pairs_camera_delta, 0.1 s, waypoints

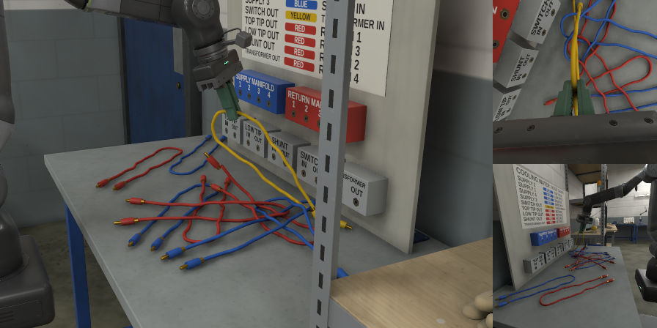R -26 -107 1185, 33 88 34, -45 46 -77, 7. Base. Camera 498, 1 -95 -31

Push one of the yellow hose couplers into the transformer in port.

position x=-22 y=-45 z=-35 rotation rx=-0.7 ry=-1.6 rz=+0.3 grip=+1 | base forward=+0 left=+0 turn_left=+0.0
